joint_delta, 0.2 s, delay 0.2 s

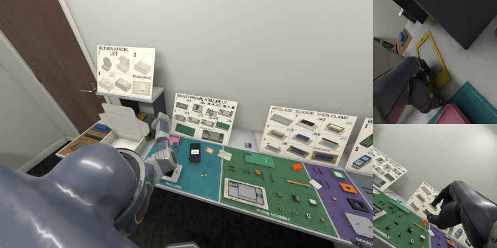R joints -4 7 62 99 87 -97 -77, 430 -282 174, 64 51 -57, 45 35 82, 9, tips 15 30 125, 16 63 125, 6 44 74, -10 40 66, -21 39 60. L joints 33 50 26 39 -56 -71 56, 419 660 -6, -17 -3 -99, 19 -98 0, 12, tips 17 -28 106, 17 -67 107, 6 -43 68, -10 -40 60, -21 -40 55. Torso joints 645. Base. Head 40 40. Camera 98 55 663, 58 49 -64, 64 -77 0

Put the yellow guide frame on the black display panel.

R500500500500500500500499t500500500i500500500m500500500r500500500l501500499 L503506501492501503510488t500493498i501508498m500499496r500499498l500499497 B500500500
